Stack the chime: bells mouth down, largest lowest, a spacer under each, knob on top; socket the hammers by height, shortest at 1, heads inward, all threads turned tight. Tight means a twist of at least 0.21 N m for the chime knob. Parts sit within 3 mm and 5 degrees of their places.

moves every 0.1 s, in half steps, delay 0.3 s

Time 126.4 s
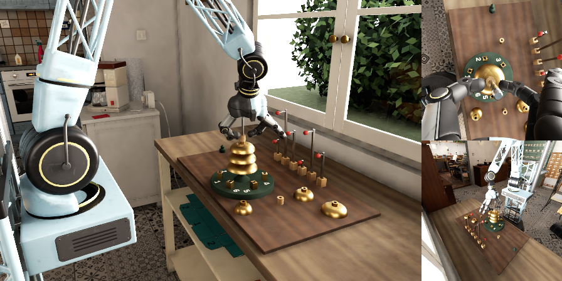C519 R522587497497590543598495518024t500475658i530620661m500523660r470625657e450445428

R582532434507500504500i500503497m500502501r500503498
R585540434507500504500i500503497
R587542436507500504500
R585544437507500504500i500506495
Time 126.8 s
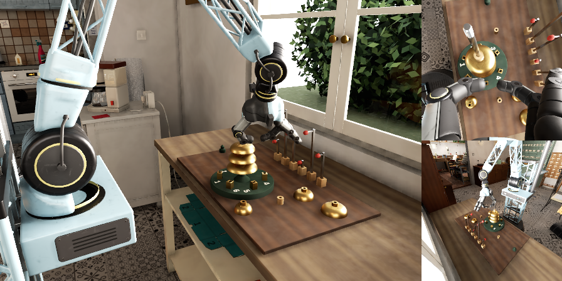C519 R535589485494589546598497518021t500475658i530620661m500520659r470623658e461449426

R587544438507500501500
R585544440507500501500i500505496
R587546441i500503497e584554488
R587548441504502501500e582558488
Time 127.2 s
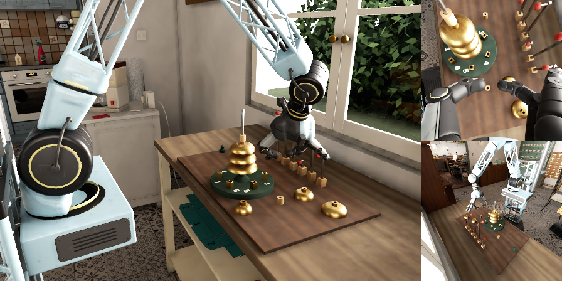C519 R552597472491586550598499519022t500476658i530621661m500521659r470625657e479457424

R584548441504502501500
R584548439506500503500
R574542449504500501500
R557532462
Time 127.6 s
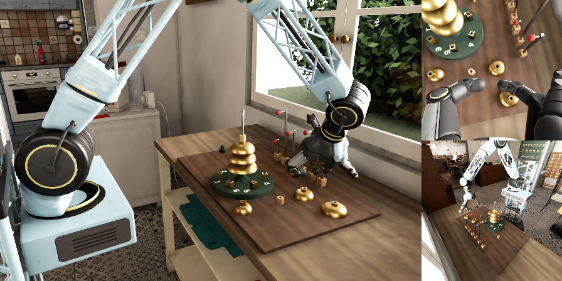C519 R570606460490584554598499519022t500476658i530624657m500521659r470625657e496469421

R534518477501502499500
R519510485
R510506493
R504502498500500500500
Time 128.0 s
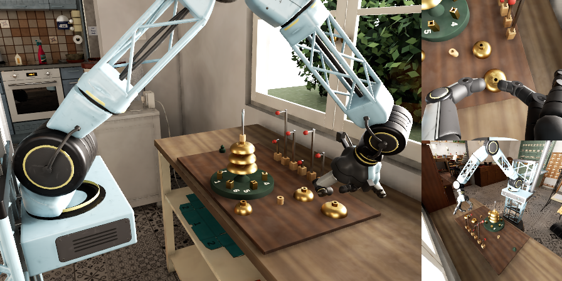C519 R583614451489582556598500519022t500476658i530625657m500521659r470625657e507478417

hold
hold
hold
hold
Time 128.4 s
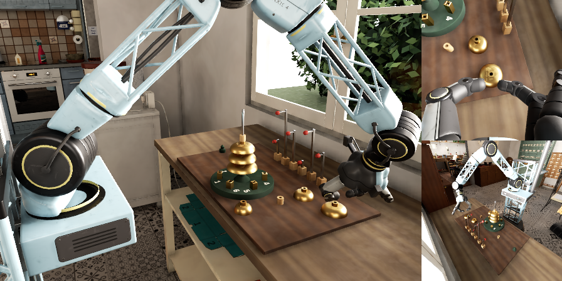C519 R585615449489582556598500519022t500476658i530625657m500521659r470625657e508480417

R499506507
R496514516
R495526523
R497530524
R497526519
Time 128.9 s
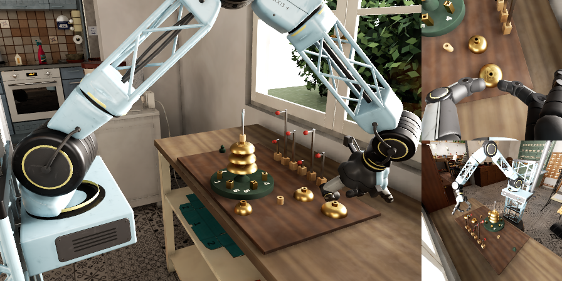C519 R585615450489582556598500518022t500476658i530625657m500521659r470625657e508480417

R496518513
R499510507
hold
hold
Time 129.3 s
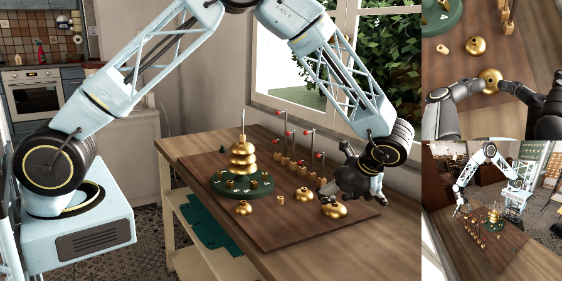C519 R584621454489582556598500519022t500476658i530625657m500521659r470625657e510482418

hold
R500500500
hold
hold
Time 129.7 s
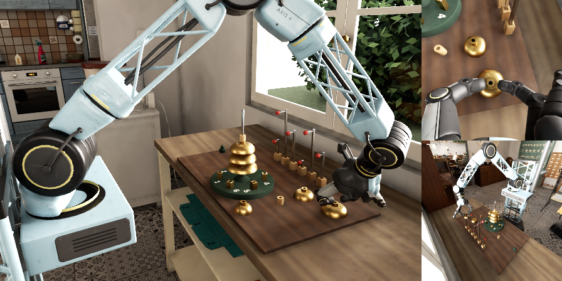C519 R584622455489582556598500518022t500476658i530625657m500521659r470625657e511483419

hold
Rt500504500m500497500
R499502501t500505500m500496500
Rm500496500
Rt500504500m500496500
Rt500503500m500496500
Rt500498500m500496500
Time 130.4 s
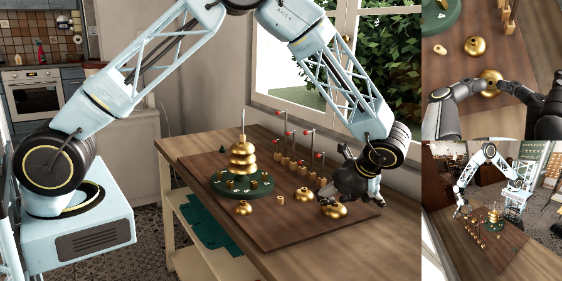C519 R584623455489582556598500518015t500480658i530625657m500518660r470625657e511483419

Rm500496501
Rt500502498i500498502m500496498r500498502
Rt500506497i500493506m500493495r500493506
Rt500509496i500493506m500489493r500493506
Ri500492506r500492506
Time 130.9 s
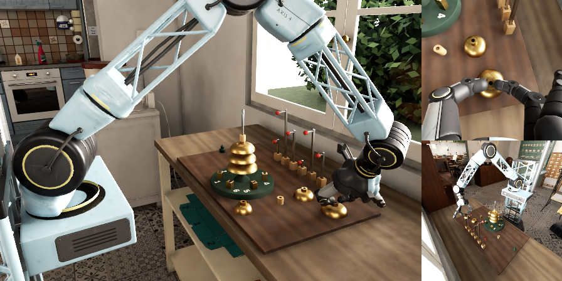C519 R584623455489582556598500518010t500480658i530625657m500513660r470625657e511483419

Rt500509496i500492506m500487492r500492506
Ri500492506r500492506
Ri500492505r500492505
Ri500492505r500492505
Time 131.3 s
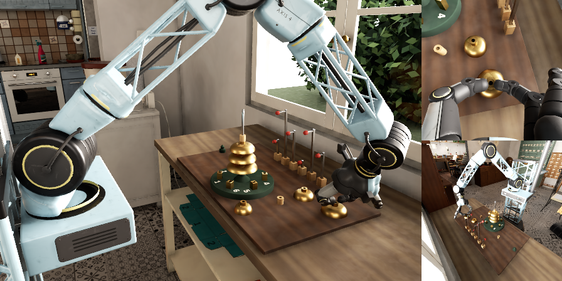C519 R584623455489582556598500518010t500481657i530615665m500514660r470615665e511483419

Ri500492505r500492505
R500498500i500492505m500486492r500492505
R500496500i500492504r500493504
R500494500
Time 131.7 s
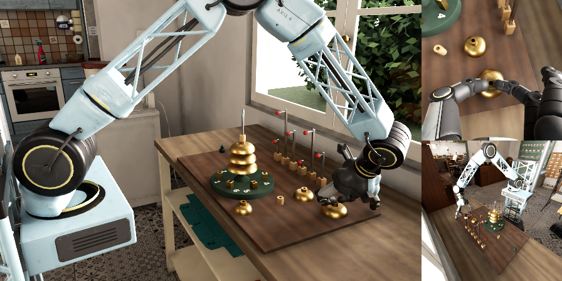C519 R584622455489582556598500518010t500481658i530605671m500515660r470605671e511483419

R500492500
R500490500i500497501r500498500
R500490500
R499490499t500509496i500498501m500486492r500498501
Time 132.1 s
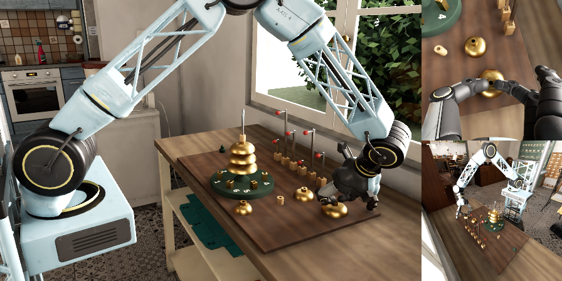C519 R584622455489582556598500519009t500482657i530598675m500514660r470599675e511483419

R499492499t500506498m500494498r500498501
Rt500498503i500529481m500504505r500528482
Rt500501503i500530481m500501505
Rt500503502m500500503
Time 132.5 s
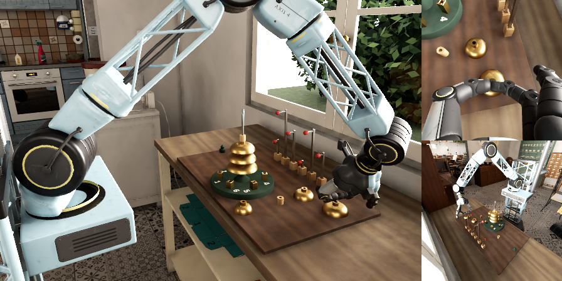C519 R584620455489582556598500518000t500487655i530595676m500506656r470596676e509481419

Rt500505500
Rt500502499m500498499r500502498
R502494491t500498499m500501499
R502486483t500492500m500508499
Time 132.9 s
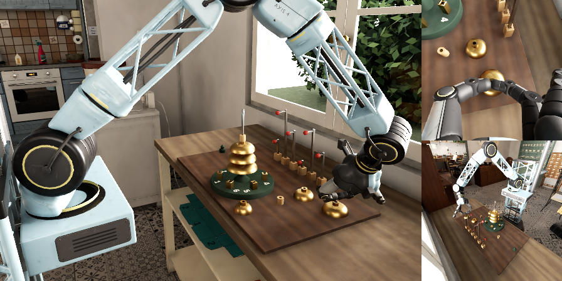C519 R584620455489582556598500518000t500488659i530624658m500508661r470624658e509481419

R503480476t500489501m500513500
R503480476t500491500
R505486483
R504492490m500503500
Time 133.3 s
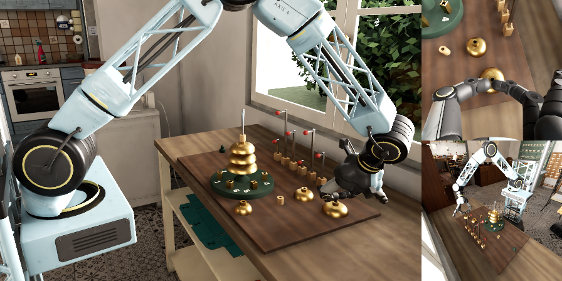C519 R584617452490582556598500518009t500482659i530624657m500515660r470624657e509480417

R501496496
hold
hold
R500500500
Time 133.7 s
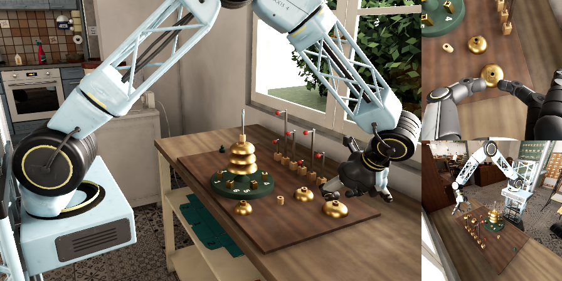C519 R585615450489582556598500518021t500477658i530624657m500521660r470624657e508479416

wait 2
R499506507
R499514516
R498524526
R500530527
R498526523
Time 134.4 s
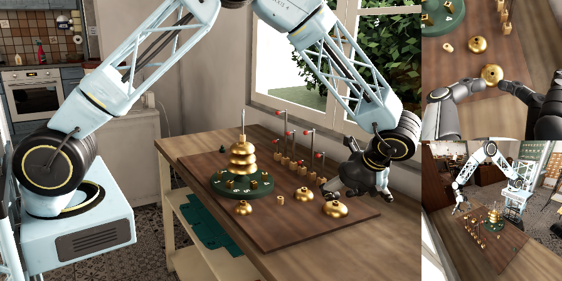C519 R585616450489582556598500518021t500477658i530624657m500522660r470624657e509480417

R498518514
R499510507
hold
R501502501
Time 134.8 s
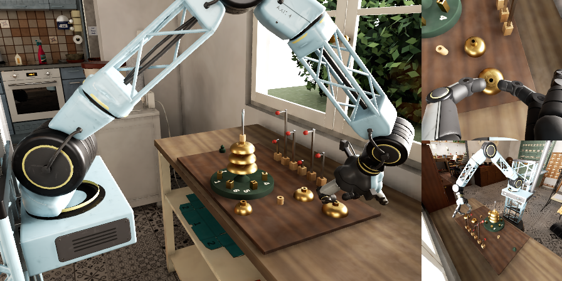C519 R585621455489582556598500519021t500477658i530624657m500522660r470624657e511483418

hold
R500500500501500501500
hold
hold
hold
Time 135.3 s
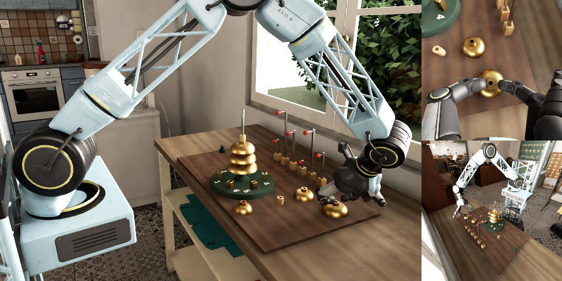C519 R585622456489582556598500519021t500477658i530624657m500522660r470624657e511483419

Rt500503500m500498500
R499502499t500506500m500495500
hold
Rt500504500m500495500
Rt500503500m500495500
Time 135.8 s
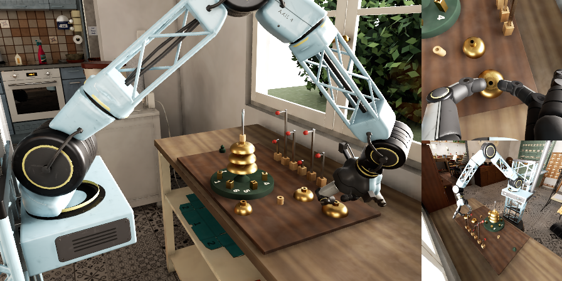C519 R585622456489582557598501519019t500478658i530624657m500521660r470624657e511483418

Rt500498500m500495500
Rt500499499m500499499
Rt500501498i500498501m500496497r500498502
Rt500504497i500495504m500494496r500493506
Rt500506497i500493506m500492496r500493506
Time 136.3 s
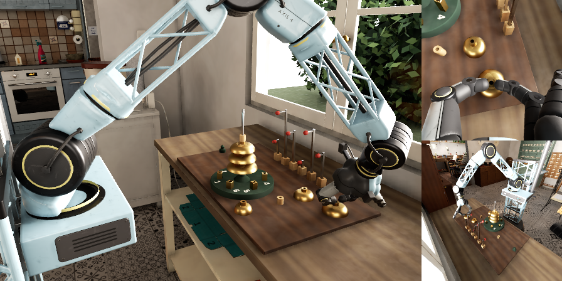C519 R585622456489582557598501519010t500481658i530624657m500514661r470624657e511483418

Rt500503499i500492506m500498500r500492506
Rt500502500i500492506m500499501r500492506
Rt500502500i500492506m500500501r500493505
Ri500493505m500498500r500494504
